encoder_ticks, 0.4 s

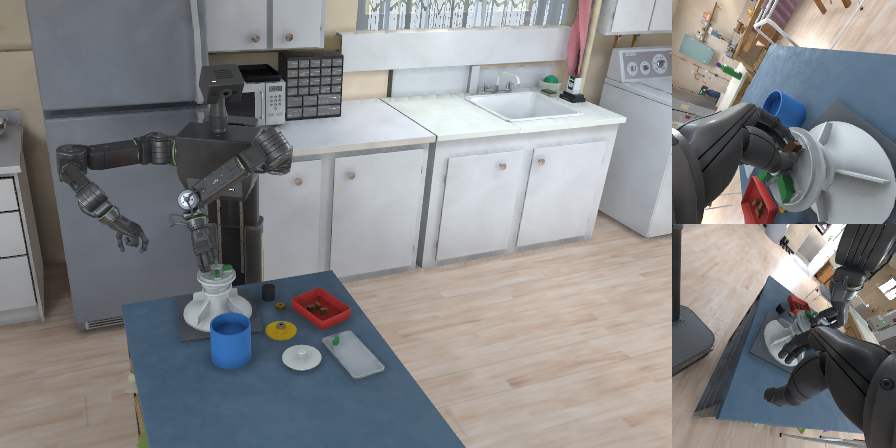R joints 97 48 -96 91 127 -70 -64, 505 -150 203, 0 0 -100, -17 98 0, 44, tips 13 11 105, 20 68 105, 6 68 105, -8 33 56, -18 33 50. L joints 123 12 -130 103 81 -73 105, 530 84 179, -8 19 -98, -93 -37 0, 11, tips 13 -27 105, 20 -50 106, 5 -50 106, -8 -34 55, -18 -33 50. Torso joints 763. Base. Camera 2196 638 1202, -89 -9 -45, -12 99 4
3148,2592,952,3080,3494,1253,1320,44,13,11,105,20,68,105,6,68,105,-8,33,56,-18,33,50,3442,2180,564,3221,2970,1220,3248,11,13,-27,105,20,-50,106,5,-50,106,-8,-34,55,-18,-33,50,763,0,0,2048

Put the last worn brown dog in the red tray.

3147,2593,951,3081,3494,1254,1320,44,13,11,105,20,68,105,6,68,105,-8,33,56,-18,33,50,3542,2229,570,3236,3056,1214,3169,0,15,-45,98,18,-41,102,4,-42,101,-8,-34,52,-17,-33,47,764,0,0,2048
